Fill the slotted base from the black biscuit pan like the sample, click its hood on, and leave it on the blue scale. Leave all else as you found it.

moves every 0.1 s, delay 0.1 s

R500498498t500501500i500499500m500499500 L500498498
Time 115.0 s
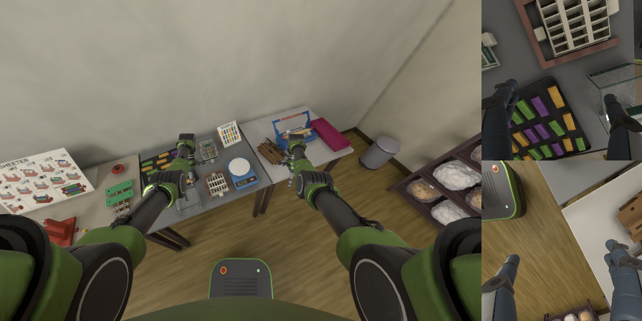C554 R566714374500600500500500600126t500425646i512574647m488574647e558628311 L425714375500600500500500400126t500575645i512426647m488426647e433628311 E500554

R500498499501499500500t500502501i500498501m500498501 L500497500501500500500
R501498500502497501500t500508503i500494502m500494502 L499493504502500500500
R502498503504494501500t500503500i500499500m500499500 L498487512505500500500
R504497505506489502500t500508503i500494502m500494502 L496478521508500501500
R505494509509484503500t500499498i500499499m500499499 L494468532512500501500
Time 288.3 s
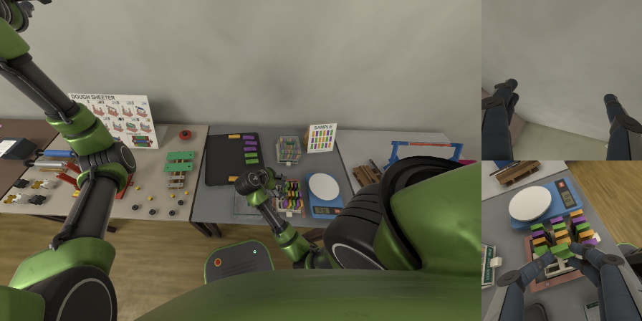C557 R551669322567574489474510404021t500480645i512520647m488516646e563653247 L378511376461472587478595521126t500575645i512426647m488426647e410594309 E486557

R501505497503500500500
R501506497504500500500
R500506497
R500506497503500500500
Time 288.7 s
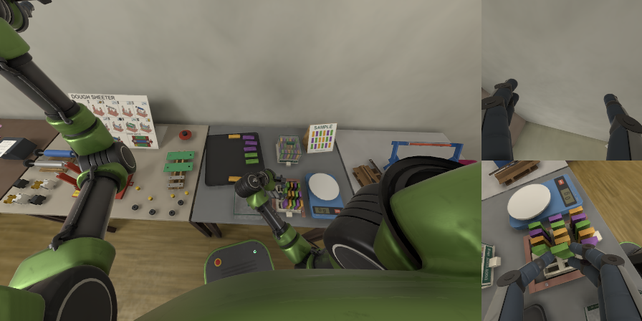C557 R551671321567574491474512404021t500480645i512520647m488516646e564653246 L378511376461472587478595521126t500575645i512426647m488426647e410594309 E486557

R500506497503500500500
R501506497503500500500
R501506497503500500500
hold
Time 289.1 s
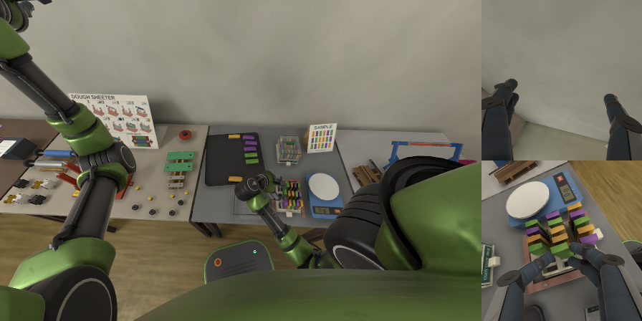C557 R551673321567574494474515405021t500480645i512520647m488516646e566653244 L378511376461472587478595521126t500575645i512426647m488426647e410594309 E486557

hold
hold
hold
Rt500501500i500497499
Rt500499500i500499500
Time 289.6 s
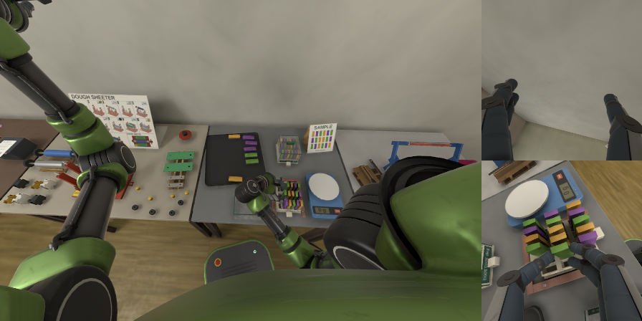C557 R551674320567574495474517405021t500480645i512520647m488516646e566652244 L378511376461472587478595521126t500575645i512426647m488426647e410594309 E486557

Rt500498500i500502500m500502500
Rt500497500i500503500m500503500
Rt500497500i500504500m500504500
Rt500498500m500505500
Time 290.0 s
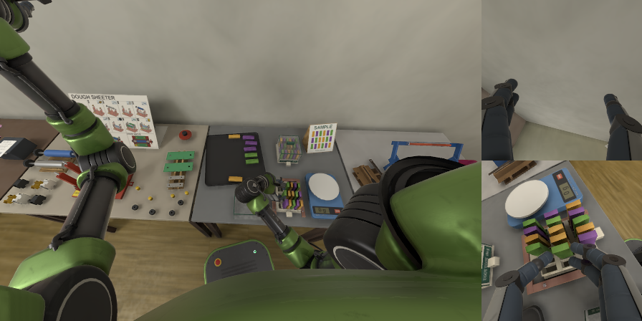C557 R551674320567574495474517405026t500477646i512522647m488518646e566652244 L378511376461472587478595521126t500575645i512426647m488426647e410594309 E486557

hold
Rm500503501
R498498499
R495494498i500499499
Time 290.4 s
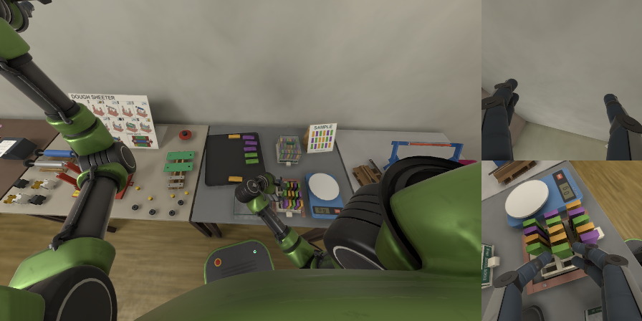C557 R551674320567574495474517405031t500476646i512524647m488523647e566652244 L378511376461472587478595521126t500575645i512426647m488426647e410594309 E486557

R493488503500499502500m500501500
R492481512499497507500
R491480528499495512500
R488483544499494515500
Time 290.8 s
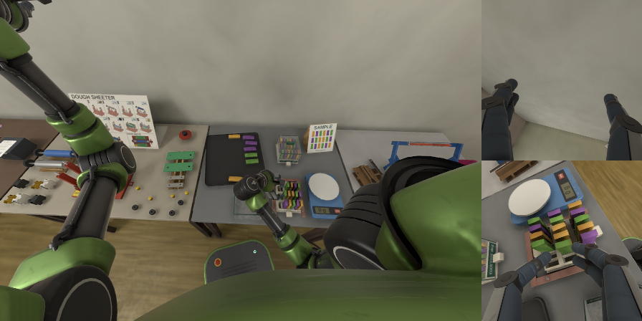C557 R548670323564577496475515404031t500476646i512523646m488523647e565653246 L378511376461472587478595521126t500575645i512426647m488426647e410594309 E486557

R484490559499494517500
R481495569499494517500
R480499575499494516500
R479502576499494515500
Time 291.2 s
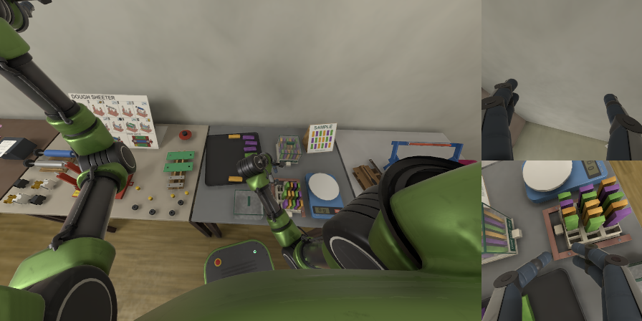C557 R542667342548587497479509403031t500476646i512523646m488524647e555654256 L378511376461472587478595521126t500575645i512426647m488426647e410594309 E486557

R479504577499495514500
R478506576500495514500
R478507576500495515500
R478509576500494515500
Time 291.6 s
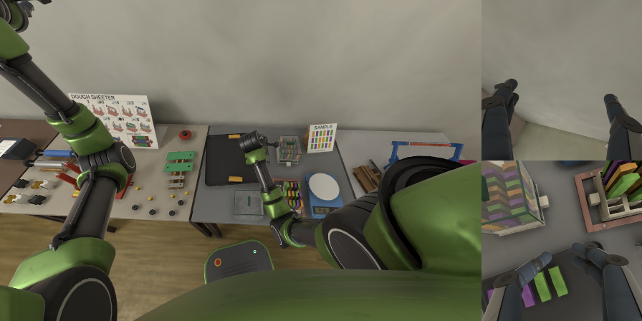C557 R533672366534594498483504402031t500476646i512523646m488524647e543655274 L376514375461472588478595521126t500575645i512426647m488426647e408598308 E486557

R479511575500494516500
R480514572500494516500
R482516564500495516500
R485517554499495516500
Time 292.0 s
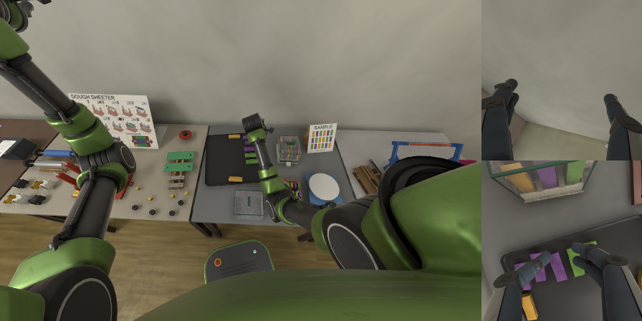C557 R525676391517598498489500401031t500476646i512523646m488524647e539649293 L376514375461472588478595521126t500575645i512426647m488426647e408598308 E486557

R489517540500495514500
R493515526500496511500
R495512514500497508500
R498508506
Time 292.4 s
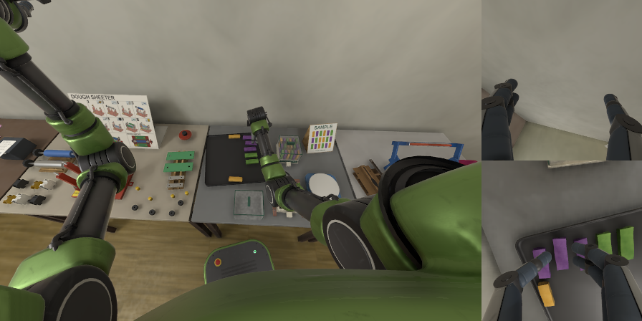C557 R522682404503600498494498400031t500476646i512523646m488524647e539642304 L376514374461472588478595521126t500575645i512426647m488426647e408598308 E486557

hold
hold
hold
R500503498
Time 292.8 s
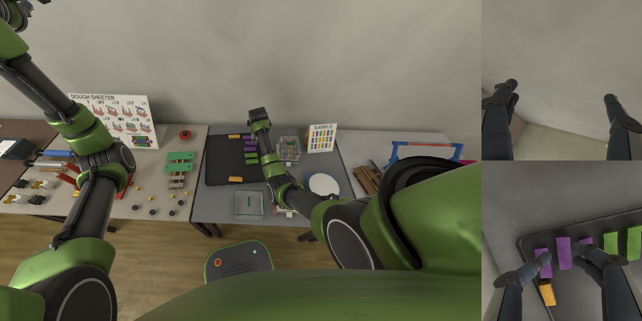C557 R521683405500600498495498400031t500476646i512523646m488524647e540642306 L376514374461472588478595521126t500575645i512426647m488426647e408598308 E486557

R500506498501500500500
R499512499
R499516499
R499517499
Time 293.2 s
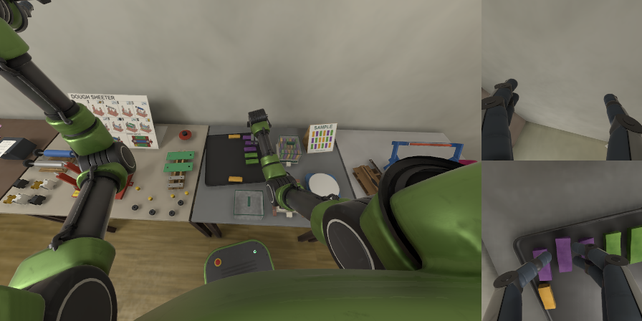C557 R521686405500600498495498400031t500476646i512523646m488524647e540642305 L376514374461472588478595521126t500575645i512426647m488426647e408598308 E486557

R500515499t500504500i500496500m500496500
R500511499t500505500m500495500
R500511497i500496500m500495500
R500509498t500499501i500499500m500498500
